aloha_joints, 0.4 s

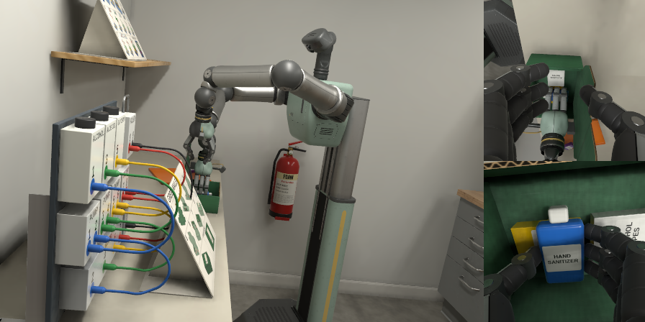R joints 87 10 -114 85 -66 -1 87, 515 -24 891, 1 0 -100, 20 98 0, 42, tips 0 -32 145, 23 27 147, 0 27 147, -23 27 147. L joints 110 36 -113 90 -72 24 -48, 576 191 1097, -4 -18 -98, 97 -22 0, 34, tips 0 26 145, 23 -25 146, 0 -25 146, -23 -25 147. Torso joints 834. Base. Camera 849 1787 1451, -26 -94 -21, -96 24 13
[1.927, 0.633, -1.967, 1.573, -1.257, 0.422, -0.841, 0.27, 0.000, 0.026, 0.145, 0.023, -0.025, 0.146, 0.000, -0.025, 0.146, -0.023, -0.025, 0.147, 1.522, 0.168, -1.983, 1.477, -1.145, -0.021, 1.521, 0.33, 0.000, -0.032, 0.145, 0.023, 0.027, 0.147, 0.000, 0.027, 0.147, -0.023, 0.027, 0.147, 0.834, 0.000, 0.000, 0.000]

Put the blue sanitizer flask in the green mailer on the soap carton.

[1.927, 0.633, -1.967, 1.573, -1.257, 0.423, -0.841, 0.27, 0.000, 0.026, 0.145, 0.023, -0.025, 0.146, 0.000, -0.025, 0.147, -0.023, -0.025, 0.147, 1.524, 0.171, -1.980, 1.484, -1.148, -0.021, 1.525, 0.36, 0.000, -0.034, 0.145, 0.023, 0.028, 0.147, 0.000, 0.028, 0.147, -0.023, 0.028, 0.147, 0.834, 0.000, 0.000, 0.000]
